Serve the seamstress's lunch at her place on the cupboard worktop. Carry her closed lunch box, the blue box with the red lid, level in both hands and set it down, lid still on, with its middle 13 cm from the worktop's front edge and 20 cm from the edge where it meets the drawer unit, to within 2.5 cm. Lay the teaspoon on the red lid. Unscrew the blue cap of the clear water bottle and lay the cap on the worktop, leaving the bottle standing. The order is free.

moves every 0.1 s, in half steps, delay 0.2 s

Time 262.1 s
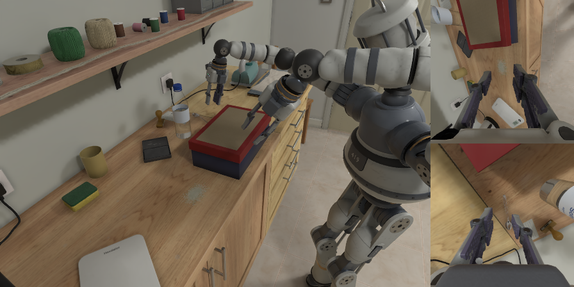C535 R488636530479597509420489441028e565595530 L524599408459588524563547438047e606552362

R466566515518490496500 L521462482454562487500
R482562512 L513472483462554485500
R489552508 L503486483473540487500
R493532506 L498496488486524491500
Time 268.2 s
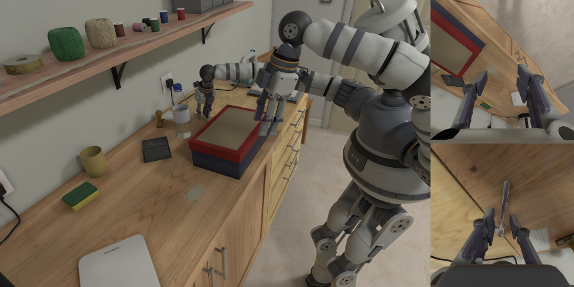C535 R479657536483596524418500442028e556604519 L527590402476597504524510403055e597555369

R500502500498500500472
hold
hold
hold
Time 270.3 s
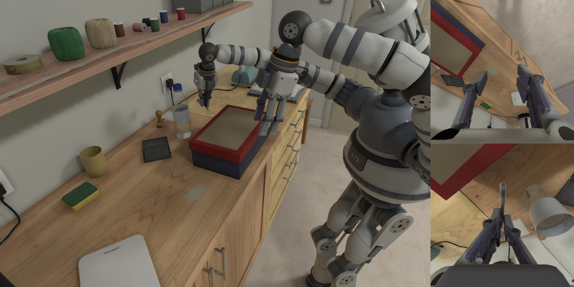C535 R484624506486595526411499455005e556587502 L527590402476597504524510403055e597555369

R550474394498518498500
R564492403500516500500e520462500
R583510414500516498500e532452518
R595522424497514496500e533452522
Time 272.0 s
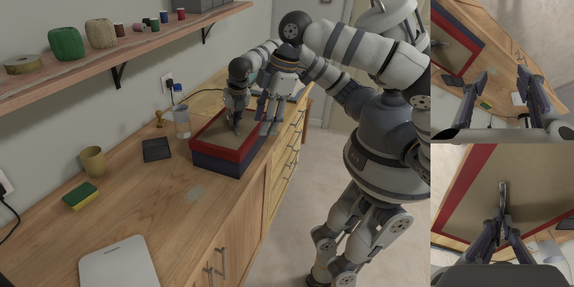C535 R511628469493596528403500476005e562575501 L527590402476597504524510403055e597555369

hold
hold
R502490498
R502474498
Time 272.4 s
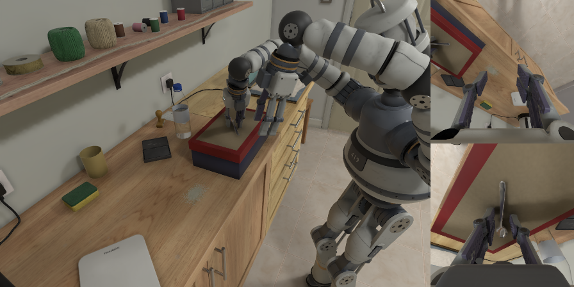C535 R511628469493596528403500476028e562575501 L527590402476597504524510403055e597555369

R495460505495508507510
R482458524486522523500
R469466541477534535522
R462482555469542541500e532498587
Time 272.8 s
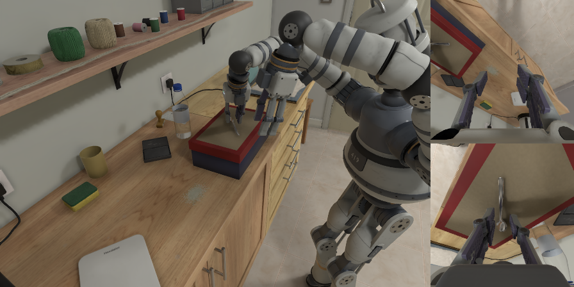C535 R510621470488596525402492482028e565572503 L527590402476597504524510403055e597555369

R459494559464546542535e531512594
R457500560459546541500e533520595
R459496559457546539521e539526590
R459500559454544536500
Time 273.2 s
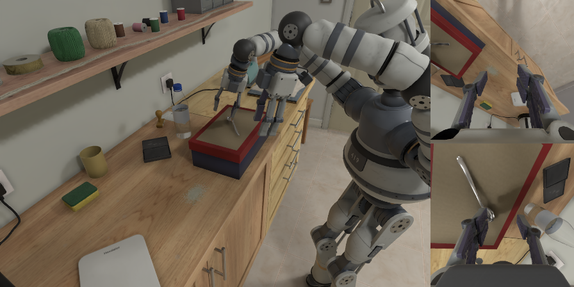C535 R502619481465593509408464518063e572573521 L527590402476597504524510403055e597555369

R459502559451542532514
R459496557447540531500
R459496559443540530514
R459498559442536526500
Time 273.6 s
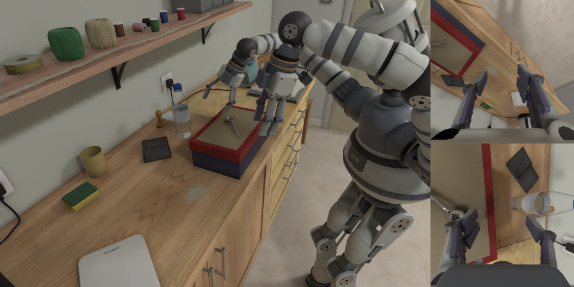C535 R493619493444583492430458557088e579581537 L527590402476597504524510403055e597555369

R457502560439534522515
R455502558437530521500
R446510548440526518510
R433524530452518514500
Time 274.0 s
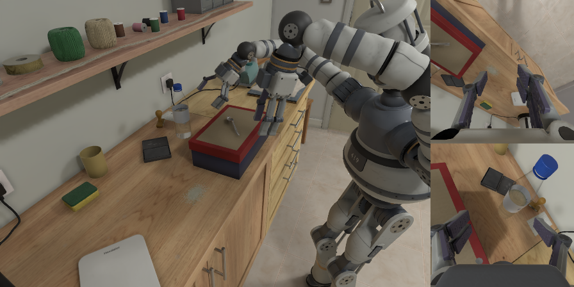C535 R484619505428565476453480586113e586592548 L527590402476597504524510403055e597555369

R431532510467512509500
R446530495
R469518490
R486508493
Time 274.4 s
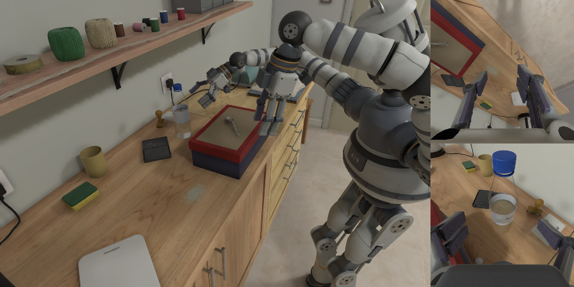C535 R472624509422553468462501593120e582597547 L527590402476597504524510403055e597555369

R495504497500500500500
hold
hold
R491506496500500500496
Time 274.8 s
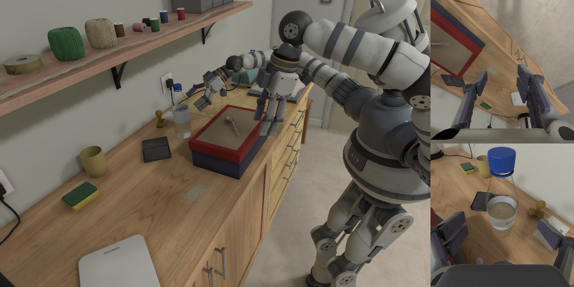C535 R470625508421553468462501593120e580597546 L527590402476597504524510403055e597555369

R480514492500500500487
R467524486
R458528484502500502477
R458528484
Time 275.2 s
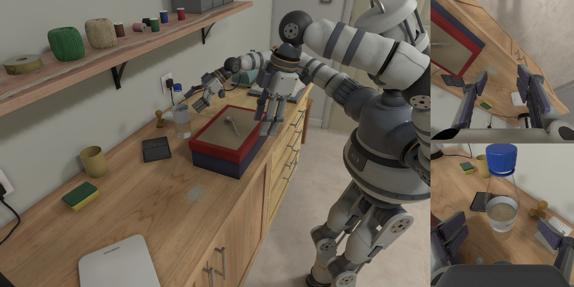C535 R466628506422553468462501593118e576597544 L527590402476597504524510403055e597555369

R462526485500500500487
R469520488
R476516491
R487508495
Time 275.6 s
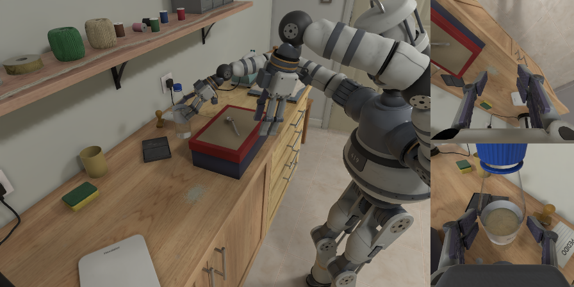C535 R459633503422553468462501592090e569599538 L527590402476597504524510403055e597555369

hold
hold
R500500500500500502466
hold
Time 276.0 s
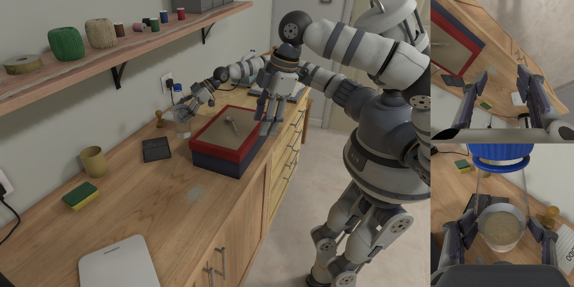C535 R457634502422553468462500593090e568600536 L527590402476597504524510403055e597555369

R500500500500500500500
hold
hold
hold
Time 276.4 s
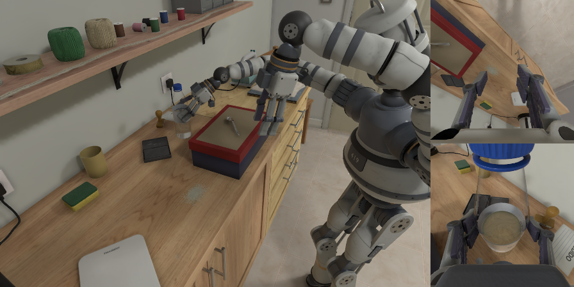C535 R457634502421553468462500593066e568600536 L527590402476597504524510403055e597555369

hold
hold
R500486500500500500492e500502500 L500500500498508500500
R501468494e500494498 L502500500496520501500
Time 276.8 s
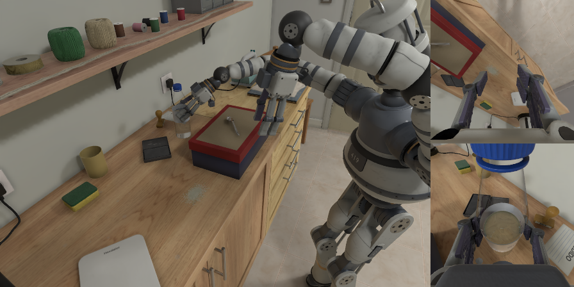C535 R457634502421553468462500593063e568600536 L527590402476597504524510403055e597555369

R503442475500498502500 L502500500490538502500
R511430451501494504500 L504502499486556503500
R512420428501490506500 L506498499482574504500
R515426413503488505500 L506500499480588504500
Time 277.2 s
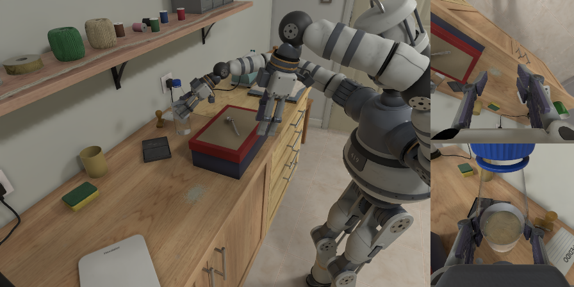C535 R458627499422553467461500592063e568598536 L527590402476597504505505400055e597556368

R516432405503488505500 L506502499478594504500
R515432403503488505500 L506502501476598505500e488512482
R518432407501488506500 L506500501476598505500
R519434404501486506500e491472463 L506500501475598505500
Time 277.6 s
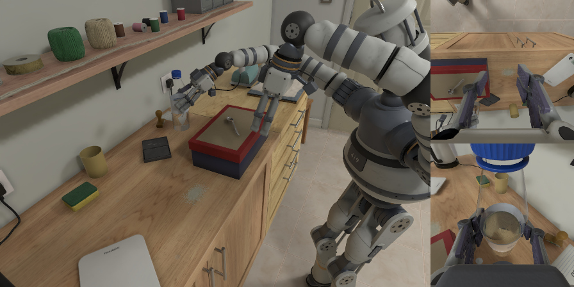C535 R461610479423550462453496588063e567587529 L528590402476597505439489421055e596557365

R525440401501486506500e490472461 L506500501475598505500
R530450398503486505500e494474462 L506502501476598505500
R540462396504484507500 L506500501476598505500
R550480394504484507500 L506502499476598505500
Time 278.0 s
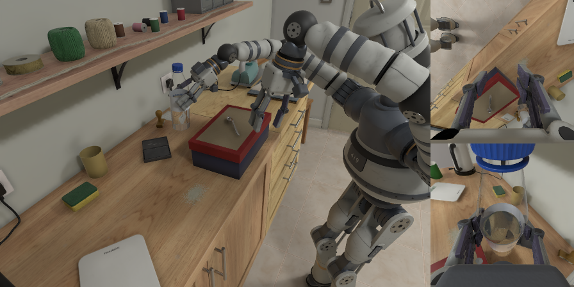C535 R466598459425548455446492584063e565581521 L530590402476597505404477482055e594560362

R559502396504484507500 L504502499476598505500
R566516401503482505500 L506500501476598505500e489514488
R569534409503482505500 L506500501476598505500
R575548416503484505500e508476480 L506500501475598505500
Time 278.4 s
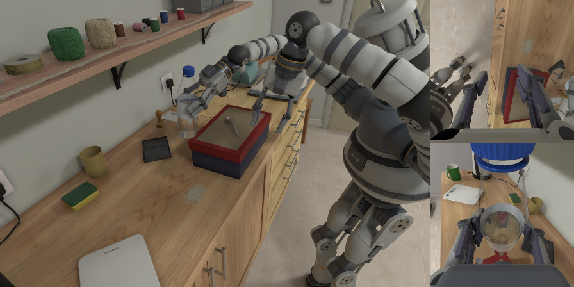C535 R477597438428546448437487577063e567575515 L531590402476597505417477550055e592562360

R576558423503486505500e505482483 L506500501475596505500
R580568429503486504500e491502487 L506500501476598505500
R580572431503486504500e476526493 L504500501478594504500e493508493
R576576434503486504500e465542491 L496502503480584504500
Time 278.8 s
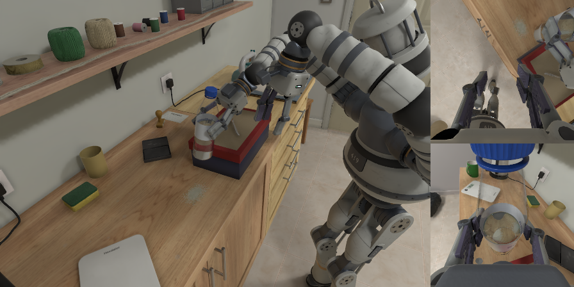C535 R492609422431544442430483570063e568572511 L532590402476597505470488595055e590564358

R571564439501486506500 L475498507484562503500
R568566443503486504500 L453502511488542502500
R551546457503490504500 L447502511494522501500
R533528471 L459500508
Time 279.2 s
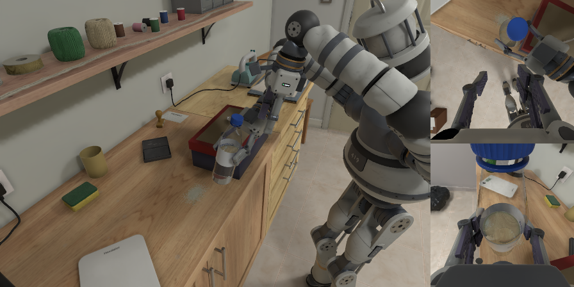C535 R507623409435542437425479563063e560581508 L527590403477597505517499599055e586566362

R518514486500496500500 L478500504
L493498504
hold
hold
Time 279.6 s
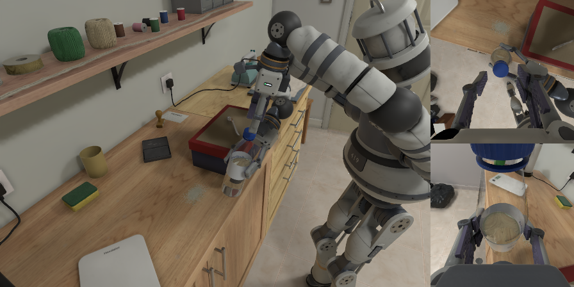C535 R512627405437542435423479561063e558583506 L522590404477597505520500598055e584567367

hold
L500504498498508500500
L498508498496518501496
L493516497494524501500
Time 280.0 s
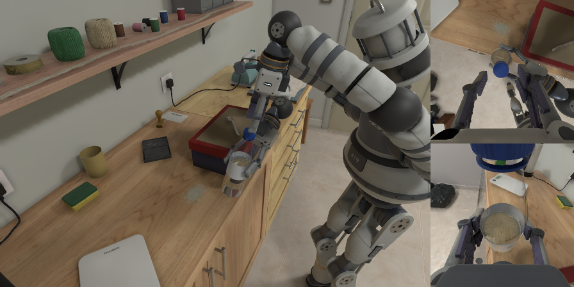C535 R511627405437542435423479560063e558583506 L522591404476597505522500598055e584567367

L493522497494524501494
L494526499496516501500e487516488
L496522501
L496514501
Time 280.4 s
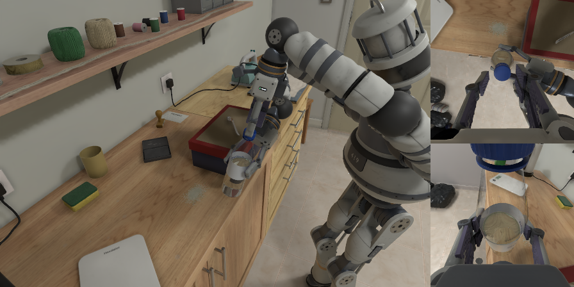C535 R511627405437542435423479560063e558583506 L520595404477597505536504593049e582569365

hold
hold
L502500500500500500460
L502500500500500500460
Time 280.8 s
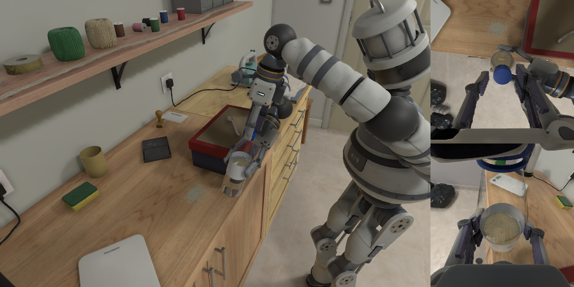C535 R511627405437542435423479560063e558583506 L520596404476597505536504593049e582570364

L500500500500500500460
L500500502500500500460
L500500500500500500468
hold
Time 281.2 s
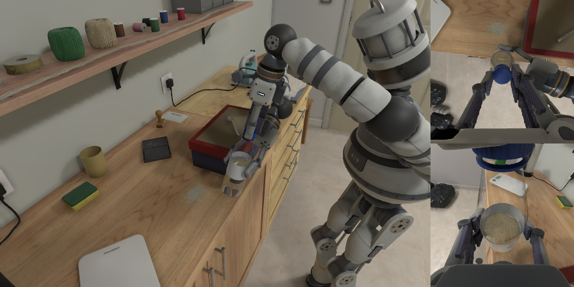C535 R511627405437542435423479560063e558583506 L520596404477597505536504593032e582570364

hold
hold
hold
hold
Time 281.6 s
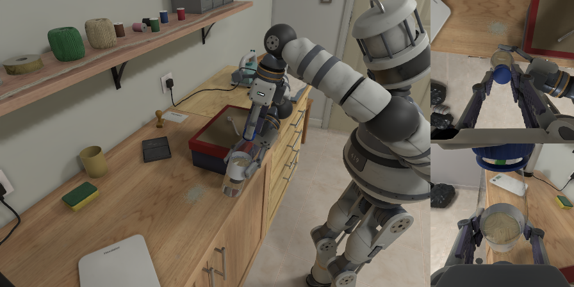C535 R511627405437542435423479560063e558583506 L520596404477597505536504593032e582570364

L500500500504480499500
L500500500510456498500
L500500502518426496500
R500498502500502502500 L500498500522402496500
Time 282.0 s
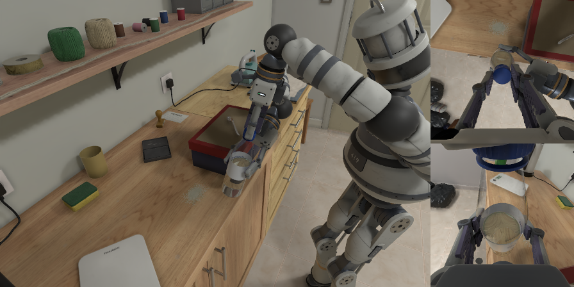C535 R511627405438543435423479560063e558583506 L520596404477597505523501597032e582570364

L500498500525388495500e507492505
L500498500525386495500
R500498500 L500500498525388495500
L502500498525388495500
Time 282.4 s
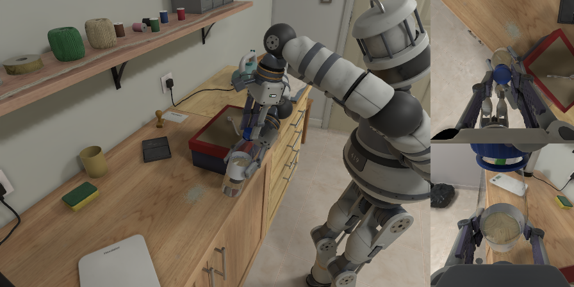C535 R511627405437542435423478561063e558583506 L520596404477597505453484587032e583568365

L502498500525388495500e507492503
L502498500525388495500
L500500500525390495500
L502500500525388493500
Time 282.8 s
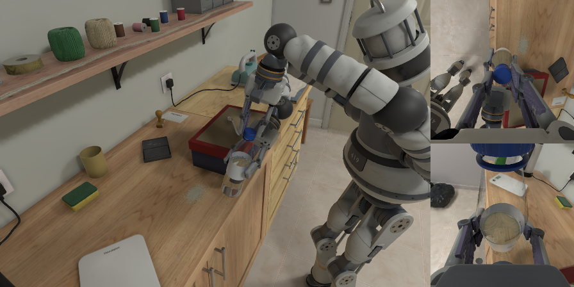C535 R511627405437542435423478560063e558583506 L520596404476597505406476523032e585566366

L502498500525388493500
L502498500525388493500e508492509
L502500500525388495500
L502500498525388493500
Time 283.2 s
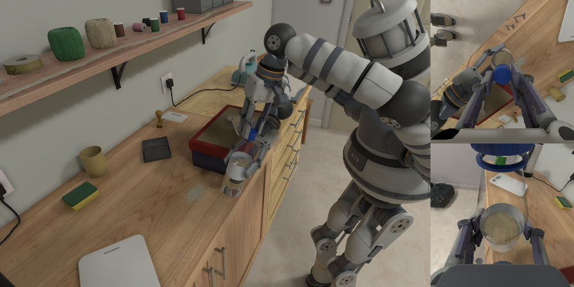C535 R511627405437542435423478560063e558583506 L520596404476597505418483446032e587563367

L502498500525388493500
L502498500525386493500e507490515
L502500500525386493500
L502500500525388493500
